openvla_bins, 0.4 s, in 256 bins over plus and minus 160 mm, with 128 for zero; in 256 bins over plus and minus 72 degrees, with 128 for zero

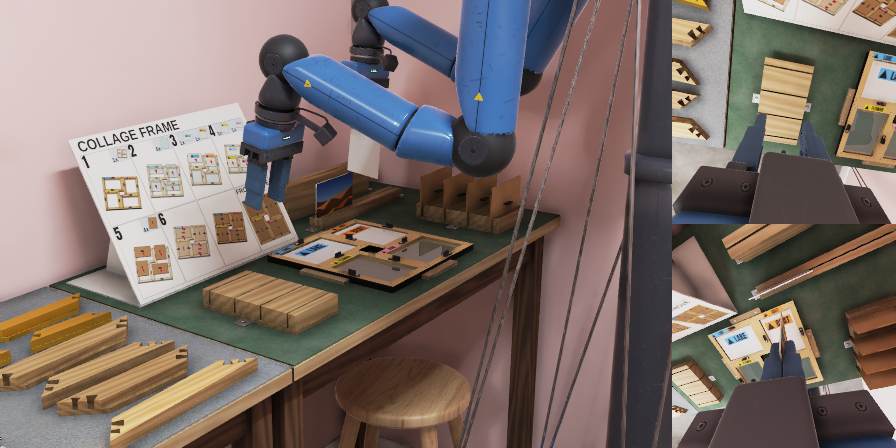R 48 -202 1958, -8 97 25, 75 -10 65, 5. L -112 -44 1543, -16 90 41, 60 -24 76, 44. Base. Camera 614, -1 -95 -30

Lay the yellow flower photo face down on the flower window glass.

135 174 48 123 69 113 1 128 128 128 128 128 128 119 128 128 128
